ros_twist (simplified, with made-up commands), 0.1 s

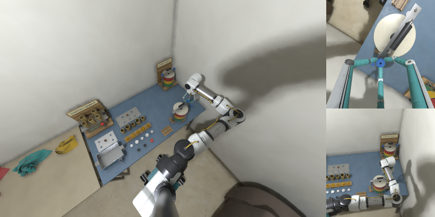R 280 -674 211, -1 0 -100, 99 -12 -1, 22, tips 0 -16 199, 15 9 199, -15 9 199. Base. Head -46 59. Camera 35 -62 1100, 36 -37 -86, -72 -69 0

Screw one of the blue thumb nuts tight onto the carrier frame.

twist: {linear: {x: -0.004, y: -0.002, z: -0.023}, angular: {x: 0.00, y: 0.00, z: 0.00}}
gripper: {position: 0.007}
thumb: {thumb_x: 0.000, thumb_y: 0.000, thumb_z: 0.000}
index: {index_x: 0.000, index_y: 0.000, index_z: 0.000}
middle: {middle_x: 0.000, middle_y: 0.000, middle_z: 0.000}
cmd_vel: {linear: {x: 0.000, y: 0.000}, angular: {z: 0.00}}
head: {pan: 0.00, tilt: 0.00}
